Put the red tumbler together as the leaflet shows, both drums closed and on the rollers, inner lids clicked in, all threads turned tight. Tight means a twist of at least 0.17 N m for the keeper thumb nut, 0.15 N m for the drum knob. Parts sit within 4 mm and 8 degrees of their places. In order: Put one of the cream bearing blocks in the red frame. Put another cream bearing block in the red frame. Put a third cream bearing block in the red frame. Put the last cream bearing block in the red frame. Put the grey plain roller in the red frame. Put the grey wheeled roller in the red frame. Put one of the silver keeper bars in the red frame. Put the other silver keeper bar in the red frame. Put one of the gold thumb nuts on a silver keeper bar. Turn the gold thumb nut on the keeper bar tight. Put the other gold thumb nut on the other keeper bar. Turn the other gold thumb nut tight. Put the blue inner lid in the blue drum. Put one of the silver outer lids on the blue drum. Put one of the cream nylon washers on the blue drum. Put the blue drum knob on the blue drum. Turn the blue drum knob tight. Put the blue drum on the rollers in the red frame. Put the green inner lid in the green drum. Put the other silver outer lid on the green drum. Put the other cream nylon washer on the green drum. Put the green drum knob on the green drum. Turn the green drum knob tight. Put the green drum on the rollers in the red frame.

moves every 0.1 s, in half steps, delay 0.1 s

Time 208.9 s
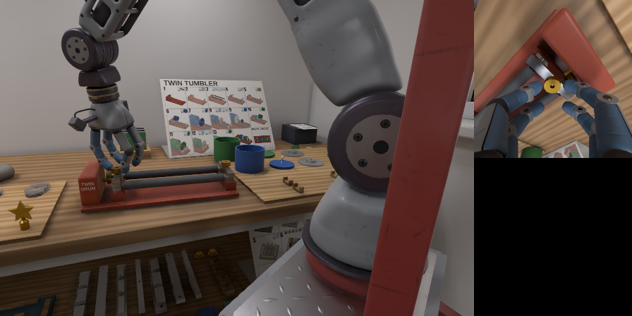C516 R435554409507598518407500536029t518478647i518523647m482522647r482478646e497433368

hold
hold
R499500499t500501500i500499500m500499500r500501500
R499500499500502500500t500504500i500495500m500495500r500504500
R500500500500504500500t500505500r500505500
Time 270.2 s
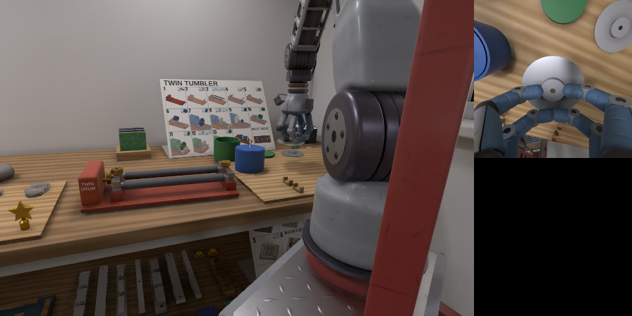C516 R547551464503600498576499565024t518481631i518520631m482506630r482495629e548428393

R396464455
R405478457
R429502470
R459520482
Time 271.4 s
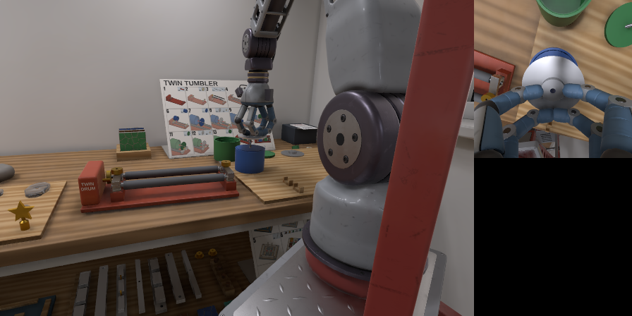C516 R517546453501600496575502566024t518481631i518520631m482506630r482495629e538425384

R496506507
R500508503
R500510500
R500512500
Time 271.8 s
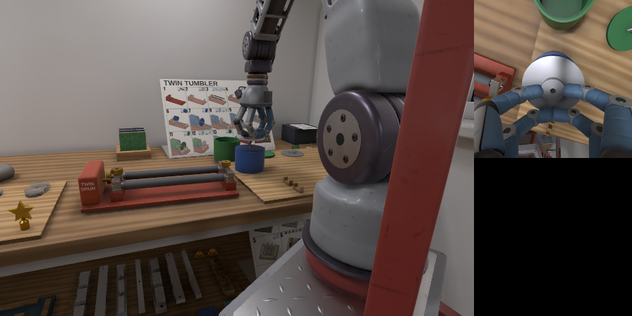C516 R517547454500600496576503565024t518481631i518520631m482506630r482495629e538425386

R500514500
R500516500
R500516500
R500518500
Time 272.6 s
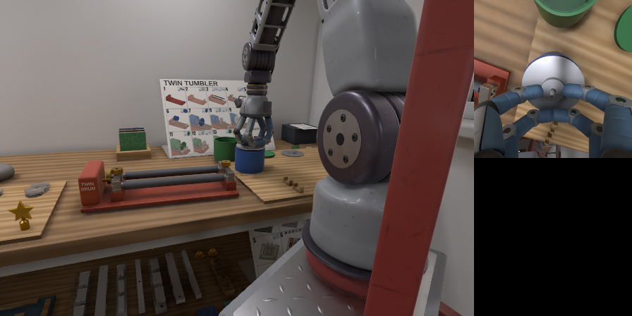C516 R517554454500600496576503565024t518481631i518520631m482506630r482495629e537427390

hold
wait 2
Rt500505497i500493497m500494497r500505497
R500500500500502500500t500500501i500499500m500499500r500501500
Rt500499500i500501500m500501500r500499500
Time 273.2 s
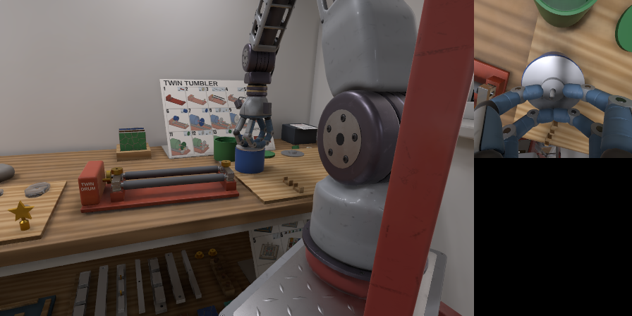C516 R517555454500600496576503565025t518480631i518521631m482506630r482494630e536428390

hold
Rt500499499m500501499r500499499
Rt500499499i500501499
R500494500t500495499i500505500m500505500r500496500
R500486500t500494499i500509499m500512500r500488500
R500478500t500493500i500510501m500518501r500482501
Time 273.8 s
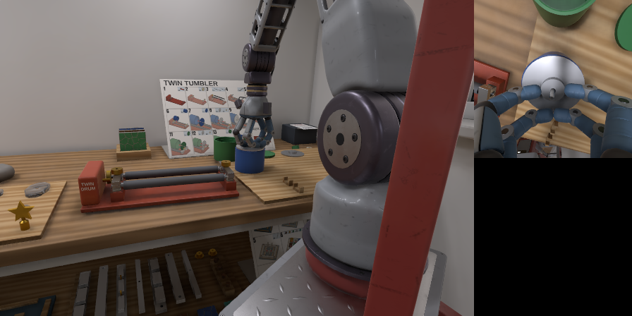C516 R517554454500600496576503565031t518477631i518523631m482508630r482492629e536428390

R503472500t500495500m500516501r500483501
R514458508499496499500t500498500i500503500
R531450519500492500500t500501500i500500499m500505500
R563458539500486500500i500498499
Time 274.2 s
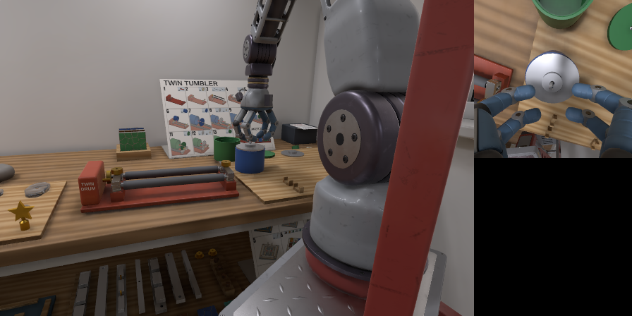C516 R518548455500600496575503566047t518470631i518533632m482526631r482474631e538426387

R591472555500478500500
R607490565501474499500i500497500
R611504566501474499500i500497500
R613516568501474499500
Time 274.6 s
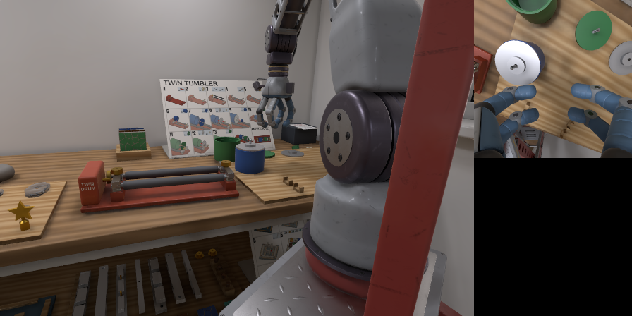C516 R536541465501600496565503576043t518472631i518531631m482528631r482472631e545426389

R611520566501474499500
R610526565501474499500
R610530565501474499500
R610534565503474500500
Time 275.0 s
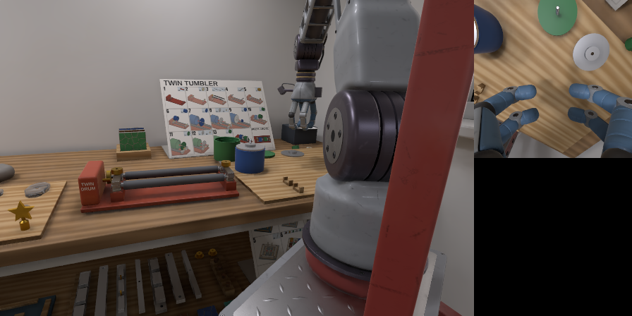C516 R560545480501600497549502587041t518472631i518529631m482528631r482472631e554433402

R610536565503474500500
R607540565503474497500
R605544564503476497500
R600550561501476499500
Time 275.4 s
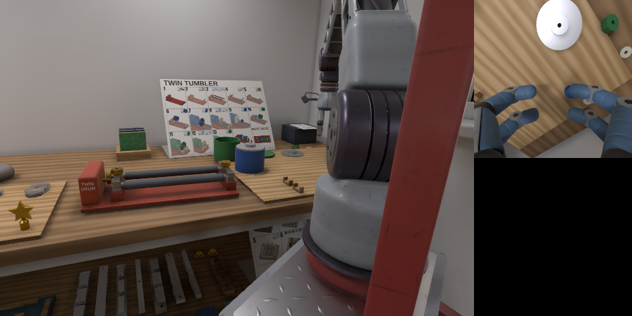C516 R584553494502600498531501595041t518472631i518529631m482528631r482472631e565444415

R593552557501478499500
R568552542501484499500
R544544526501490499500
R521526512501494499500
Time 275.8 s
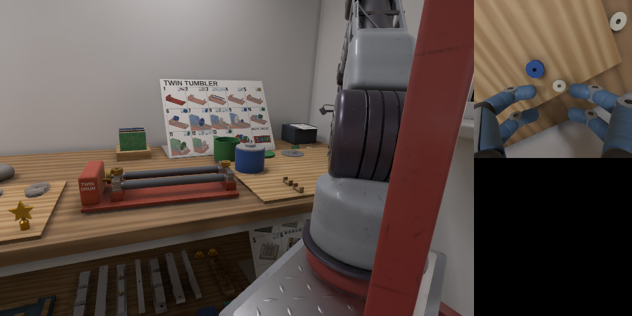C516 R604564506503600499515501599041t518472631i518529631m482528631r482472631e576460426

R507508504
hold
hold
R497510500t500502500i500498500m500498500r500502500
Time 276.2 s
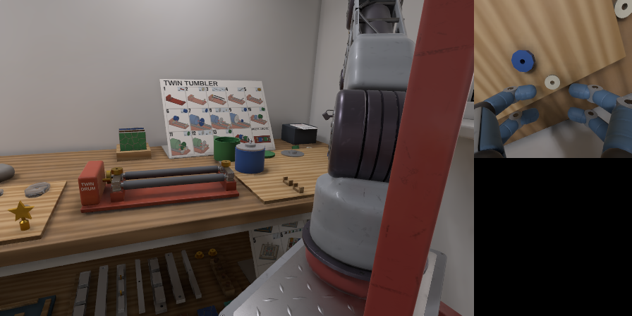C516 R607567507503600499513500599041t518472631i518528631m482528631r482472631e578463428

R497520500t500501499i500498499m500498499
R499524499t500503499i500494498m500494498r500506498
R500522500t500502500i500498500m500498500r500502500
R500518500t500502499i500497499m500497499r500503499
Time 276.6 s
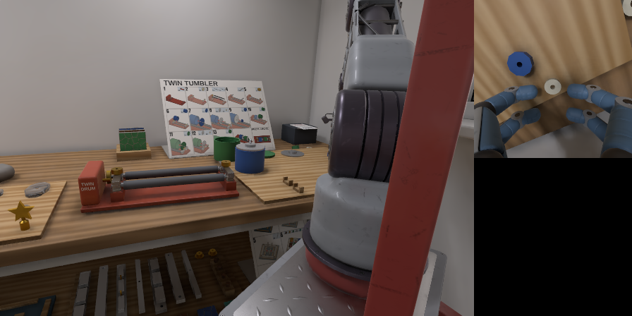C516 R606571507503600499513500599035t518474630i518525630m482525630r482476630e578464428

R500512500t500499500i500501501m500501501r500499501
Rt501500500i500498500m500499500r500501500
Rt500500501i500501501m500501501r500499501
hold
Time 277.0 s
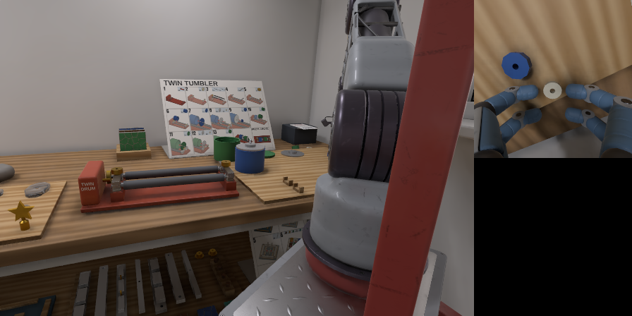C516 R606573507503600499513500599033t518475630i518524630m482524630r482476631e578465429

hold
Rt500504500i500497501m500497500r500503500
Rt500506500i500496501m500495500r500505500
Ri500495500r500505500
Rt500503500i500495500m500495500r500505500
Rt500502500i500495500m500495500r500505500
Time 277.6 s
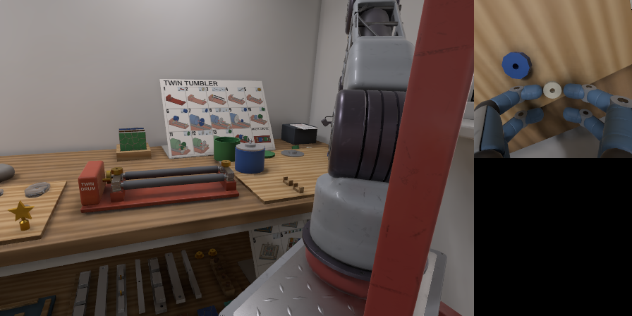C516 R606573507503600499513500599025t518480630i518521631m482521631r482479631e578465429

Rt500502500i500495500m500495500r500505500
Rt501500500i500498500m500495500r500505500
Rt500498500i500501500m500495500r500505500
Rm500495500r500505500
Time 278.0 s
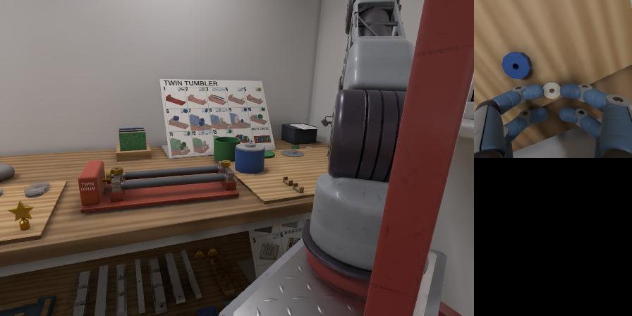C516 R606573507503600499513500599020t518481631i518517631m482515631r482485631e578465429

Rm500495500r500505500
Rm500495500r500505500
Rm500495500r500505500
Rm500495500r500505500
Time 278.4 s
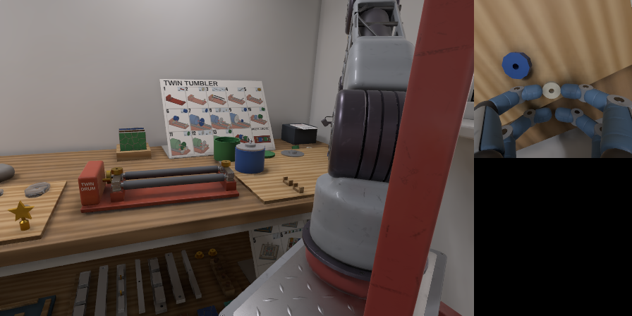C516 R606573507503600499513500599022t518480630i518518630m482509631r482491631e578465429

Rt500504499i500497499m500498498r500502498
Rt500507499i500494498m500495497r500505497
Ri500493498
R500498500t500505499
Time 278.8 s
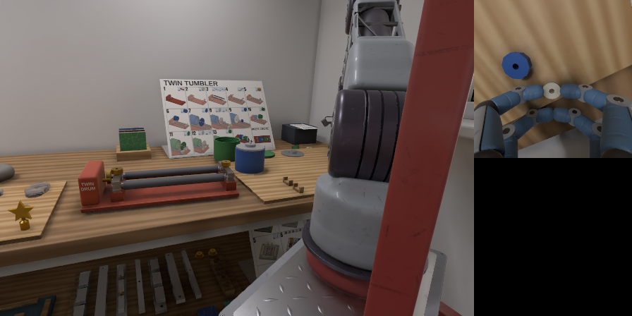C516 R606573507503600499513500599019t518482630i518517630m482507630r482494630e578465429

R500494500
R500488500
R500482500t500505498i500493497m500495497r500506497
R493474496t500504498i500495498m500496498r500504498
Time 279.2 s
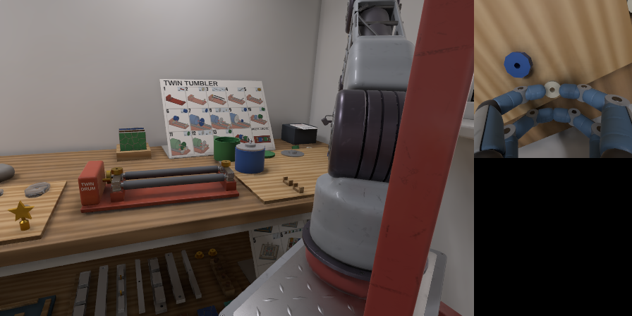C516 R606572507503600499513500599016t518484631i518516630m482506630r482494630e578465429

R479464488t500503499m500497499
R456456474r500503499
R430452457
R413452446500502500500t500503498i500496498
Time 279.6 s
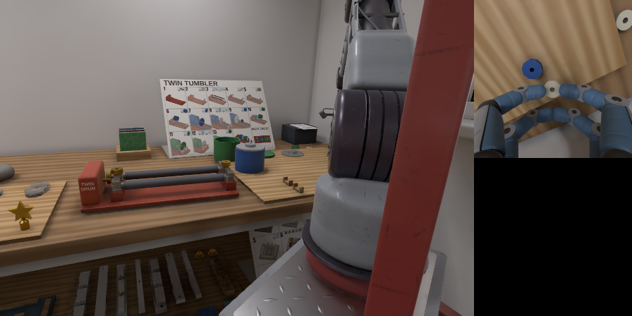C516 R601565504503600500513500599016t518484631i518516631m482506630r482494630e575458425

R403456442
R400462439
R399464438
R397466436t500504498i500495498m500496498r500504498
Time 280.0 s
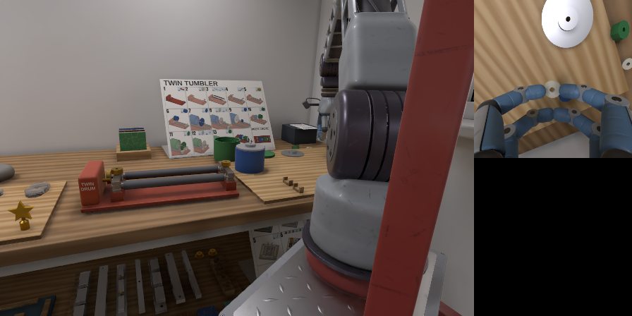C516 R581555492504600500514499599016t518484631i518516631m482506631r482494631e563443413

R397470436499502501500m500495498r500505498
R397472436i500494497m500494497r500505497
R397474436t500505497r500506497
R396478438t500504497m500495497r500505497
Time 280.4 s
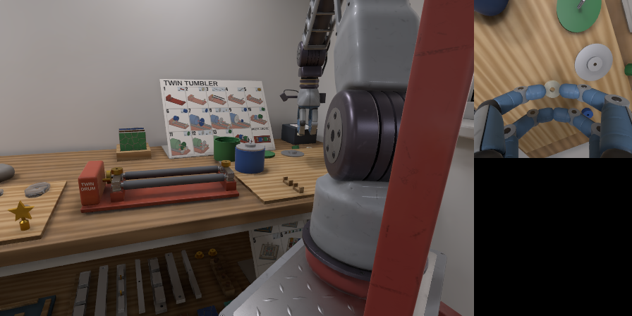C516 R559548478504600500515500599016t518484631i518516631m482506631r482494631e553432400

R395482436500502500500
R397486436
R403492439t500504498i500495498
R419504452i500494497
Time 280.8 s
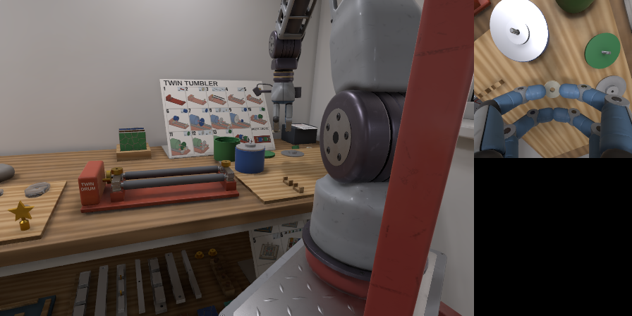C516 R536544464504600500516499599016t518484631i518516631m482506630r482494631e544426388

R442516465
R469518481
R489508492i500495498m500496498r500504498
R499502499t500503498i500496498m500497498r500503498
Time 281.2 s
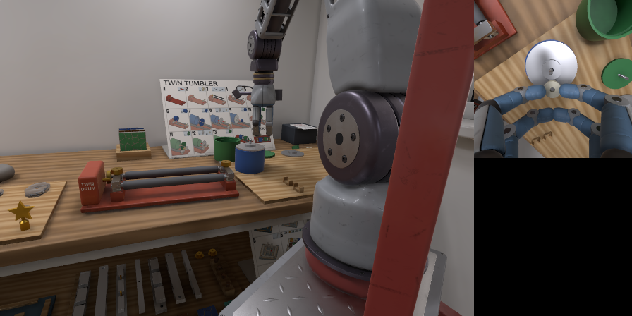C516 R522546456504600500516499599016t518484631i518516631m482506630r482494631e539425385

hold
hold
R493500502500500503500t501503499
R484500504500500506500
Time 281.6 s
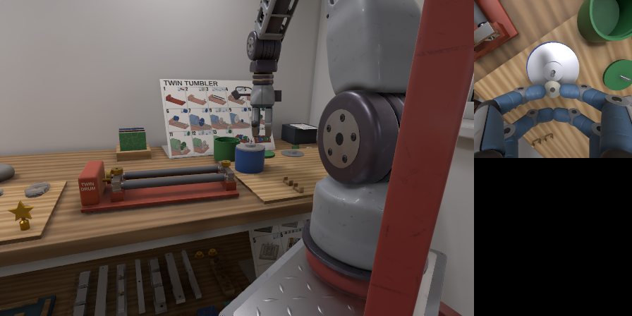C516 R522547456503600500516500599016t518484630i518516631m482506630r482494631e539425385

R482502504502500507500
R483504503502502507500
R490506502
R496508501
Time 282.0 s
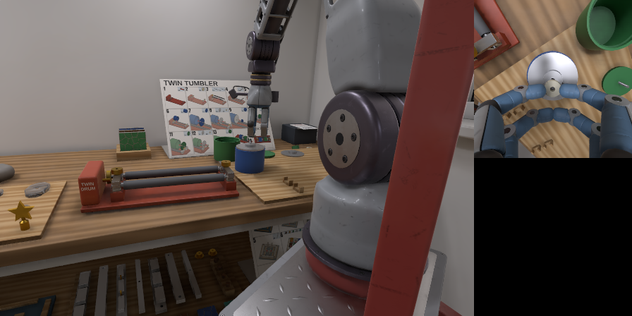C516 R519547457499600500516500599016t519484631i518516631m482506630r482494631e539425385

R500510500
R500512500
R500512500
R500512500
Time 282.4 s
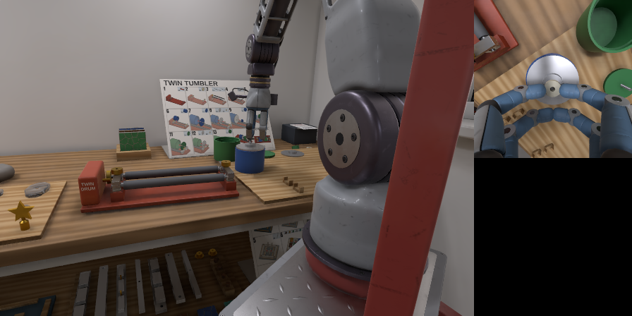C516 R518549457498600500517500599016t519484631i518516631m482506630r482494631e538426387

R500512500
R500512500
R500510500
R500506500
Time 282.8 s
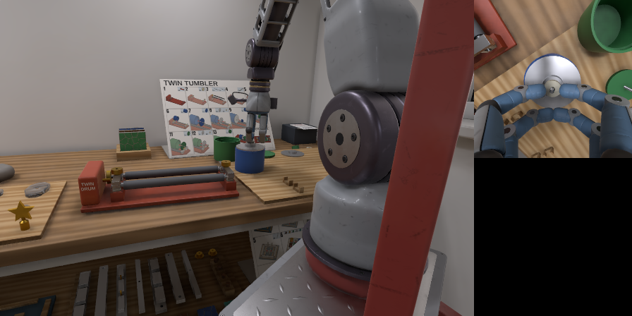C516 R518552457498600500517500599016t519484631i518516631m482506630r482494631e538427388

hold
R500502500
hold
hold
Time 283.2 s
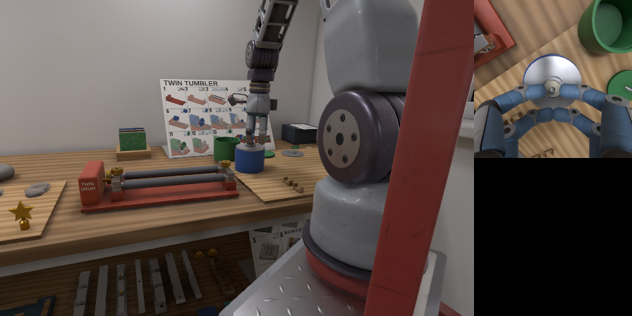C516 R518553457498600500517500599016t519484631i518516631m482506630r482494631e538427389

Rt500501499i500498499m500498499r500502499
Rt500500501i500499500m500499500r500501500
Rt500499500i500501500m500501500r500499500
hold
Rt500498500i500502500m500501500r500499500
R500500500t500498500i500502500m500502500r500498500
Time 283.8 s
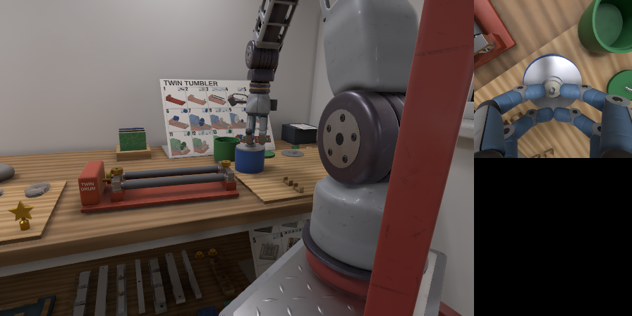C516 R518553457498600500517500599018t519483631i518517631m482508631r482493631e538427389

R500494500t500495500i500505500m500506500r500494500
R500484500t500493500i500508500m500513500r500488500
R500474500t500491501i500510500m500515500r500484500
R500472500t500495500i500507500m500512500
R500482500t500499500i500503500
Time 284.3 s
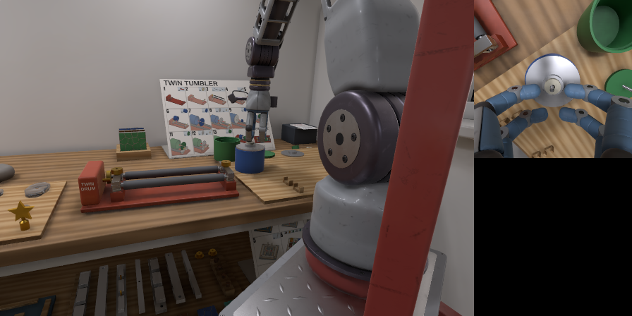C516 R518550457498600501517500599033t519475631i518524631m482518631r482482631e538426387

R500494500i500499500
hold
Ri500498500
hold
Rt499495505i500505505m500506505r500494505
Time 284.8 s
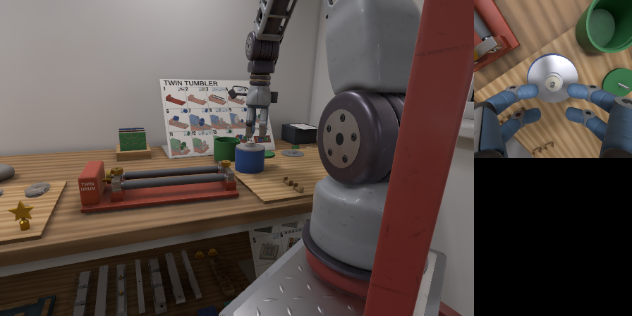C516 R518547457498600500517500599036t519474631i518526631m482525631r482475631e539425386

Rt499480514i500520514m500521514r500479514
Rt500466516i500537516m500538516r500462516
Rt500463510i500540510m500541510r500459510
Rt500471502i500528502m500528502r500472502
